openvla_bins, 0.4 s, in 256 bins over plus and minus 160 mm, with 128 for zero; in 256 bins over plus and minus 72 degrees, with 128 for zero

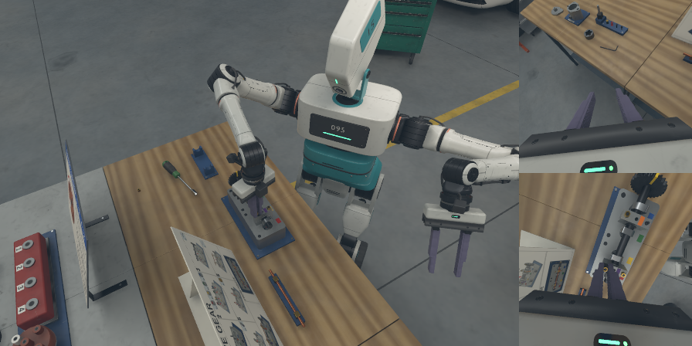R -11 126 1099, 4 68 73, 76 -50 42, 9. L 479 249 873, -2 98 22, -96 -9 27, 50. Base. Camera 1025, -5 -68 -73

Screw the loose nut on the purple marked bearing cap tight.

128 128 128 128 127 127 48 128 128 128 128 128 128 99 128 128 128
